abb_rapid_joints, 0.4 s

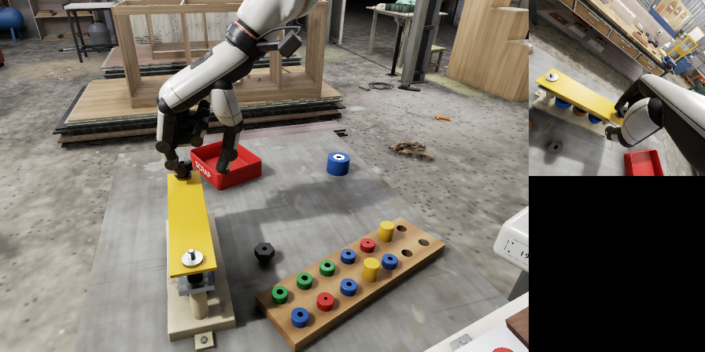R joints 41 22 90 9 38 -39, 620 -410 1003, 1 -1 -100, 91 -41 1, 27, tips 21 34 176, 22 103 178, 9 62 105, -14 57 93, -31 55 85. Torso joints 477. Base. Camera 815 67 1284, -48 -71 -52, -83 56 -1
MoveAbsJ [41.2,22.3,89.7,9.0,38.1,-39.3], vmax, fine, tool0;
g_MoveTo 27.4;
Set_thumb [21.5,33.7,176.5];
Set_index [21.7,103.1,178.4];
Set_middle [8.8,61.6,105.1];
Set_ring [-13.8,57.4,93.4];
Set_little [-30.6,55.2,84.8];
Set_torso [477.1];
Set_base [0.0,0.0,0.0];

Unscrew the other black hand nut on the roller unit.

MoveAbsJ [43.3,20.6,91.9,5.3,37.1,-33.2], vmax, fine, tool0;
g_MoveTo 24.6;
Set_thumb [21.0,33.2,176.1];
Set_index [21.4,97.3,177.3];
Set_middle [8.7,61.6,105.3];
Set_ring [-13.8,57.5,93.6];
Set_little [-30.4,55.1,84.9];
Set_base [-0.1,0.1,0.0];
